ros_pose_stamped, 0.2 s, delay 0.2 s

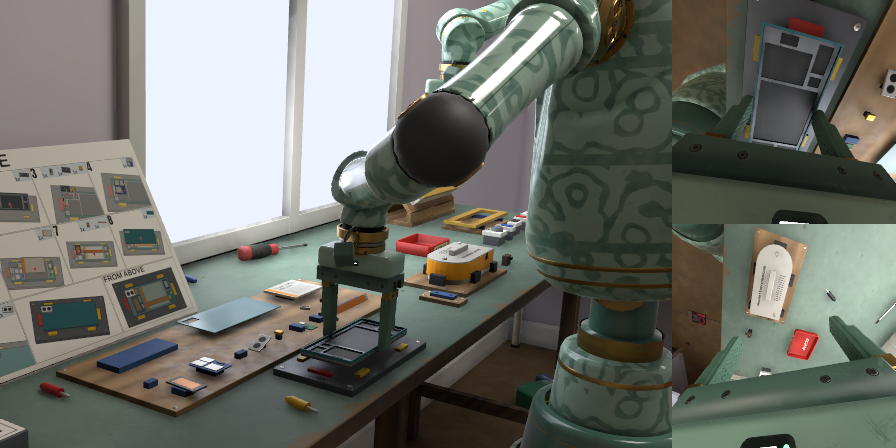R 384 -198 257, 0 0 -100, 88 48 0, 110. L 290 320 40, 0 0 -100, 100 0 0, 76. Camera -214 1259 415, 49 -85 -20, -86 -51 5
right_pose: {position: {x: 0.3839, y: -0.1984, z: 0.2566}, orientation: {x: -0.509, y: -0.860, z: -0.003, w: 0.000}}
right_gripper: {position: 0.1100}
left_pose: {position: {x: 0.2897, y: 0.3198, z: 0.0398}, orientation: {x: 0.707, y: 0.707, z: 0.001, w: 0.002}}
left_gripper: {position: 0.0756}

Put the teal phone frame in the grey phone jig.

right_pose: {position: {x: 0.3840, y: -0.1985, z: 0.2565}, orientation: {x: -0.510, y: -0.860, z: -0.003, w: 0.000}}
left_pose: {position: {x: 0.2914, y: 0.3200, z: 0.0311}, orientation: {x: 0.707, y: 0.707, z: 0.005, w: 0.004}}
left_gripper: {position: 0.0720}
